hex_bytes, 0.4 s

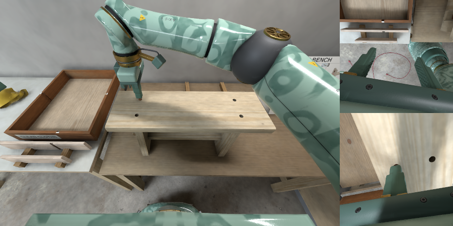R -108 301 317, 0 100 0, -1 0 -100, 0. L -404 168 213, 0 100 1, 97 0 -23, 77. Base. Head 0 52. Camera 1329, 0 79 61, 100 0 0

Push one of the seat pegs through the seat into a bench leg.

80480386C800800800FFF8008008008008008004CD800800800800800
